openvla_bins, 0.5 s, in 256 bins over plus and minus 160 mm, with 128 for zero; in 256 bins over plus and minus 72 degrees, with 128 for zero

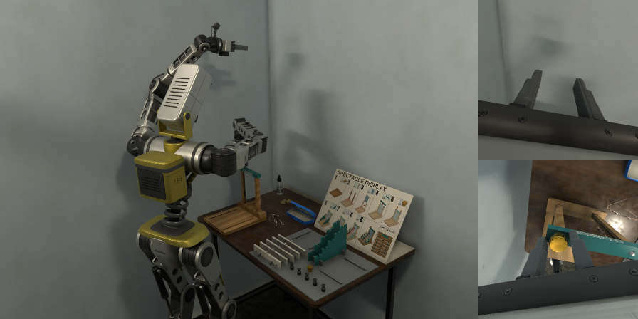R 16 21 2182, 6 94 34, 87 12 -48, 33. L 11 -519 1969, 83 -6 56, 55 25 -80, 48. Base. Camera 1018, -6 -94 -33

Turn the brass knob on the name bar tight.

128 129 128 122 29 92 77 128 128 128 128 128 128 112 128 128 128
